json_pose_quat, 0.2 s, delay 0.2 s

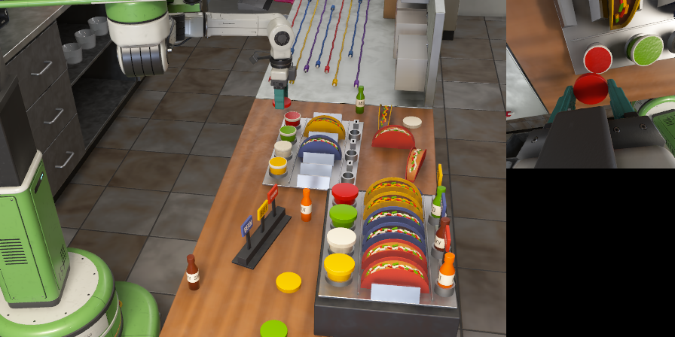R 676 362 910, 0 0 -100, -22 -98 0, 58. Base. Camera 595 -1459 1917, -1 82 -57, 100 -2 -4
{"arm": {"position": [0.676, 0.362, 0.910], "rotation": [0.000, -0.994, 0.112, 0.002], "gripper": 0.058}, "base": [0.000, 0.000, 0.000]}

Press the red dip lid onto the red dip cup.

{"arm": {"position": [0.706, 0.334, 0.893], "rotation": [0.000, -0.994, 0.112, 0.001], "gripper": 0.054}}
